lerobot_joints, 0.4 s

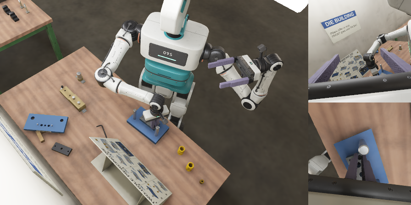R joints 78 8 -88 94 -101 91 46, 393 36 58, -1 0 -100, 64 -77 -1, 12. L joints 29 53 52 130 -53 92 -8, 282 251 491, 51 -85 -15, -85 -47 -22, 128. Torso joints 403. Base. Camera 1012 154 1283, -53 -12 -84, -32 94 7
{"right_j1.pos": 78.0, "right_j2.pos": 7.8, "right_j3.pos": -87.8, "right_j4.pos": 93.7, "right_j5.pos": -101.3, "right_j6.pos": 91.1, "right_j7.pos": 46.0, "right_grip.pos": 9, "left_j1.pos": 29.4, "left_j2.pos": 52.7, "left_j3.pos": 51.6, "left_j4.pos": 130.2, "left_j5.pos": -52.8, "left_j6.pos": 91.5, "left_j7.pos": -7.8, "left_grip.pos": 100, "t1.pos": 403.1, "forward.pos": 0.0, "left.pos": 0.0, "turn_left.pos": 0.0}

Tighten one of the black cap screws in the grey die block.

{"right_j1.pos": 75.3, "right_j2.pos": 7.7, "right_j3.pos": -84.9, "right_j4.pos": 93.8, "right_j5.pos": -103.9, "right_j6.pos": 93.5, "right_j7.pos": 95.2, "right_grip.pos": 0, "left_j1.pos": 29.4, "left_j2.pos": 52.7, "left_j3.pos": 51.6, "left_j4.pos": 130.3, "left_j5.pos": -52.8, "left_j6.pos": 91.5, "left_j7.pos": -7.7, "left_grip.pos": 100, "t1.pos": 403.1, "forward.pos": 0.0, "left.pos": 0.0, "turn_left.pos": 0.0}
